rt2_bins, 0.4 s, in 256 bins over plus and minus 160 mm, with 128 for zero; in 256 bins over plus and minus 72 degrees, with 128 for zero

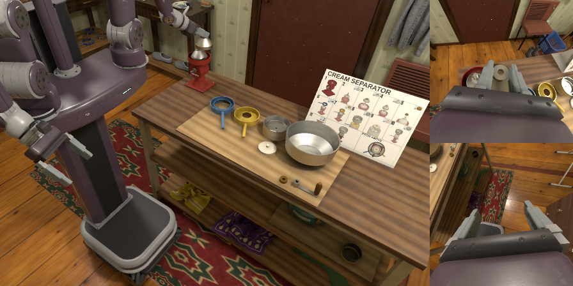R 268 -252 310, 64 24 -73, 35 -94 0, 94. L 50 660 331, 33 77 -55, 92 -39 1, 34. Base. Camera 901 -514 933, -41 61 -68, 83 56 1

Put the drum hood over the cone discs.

0 128 128 128 128 128 128 0 90 150 128 128 128 137 189 128 128 128
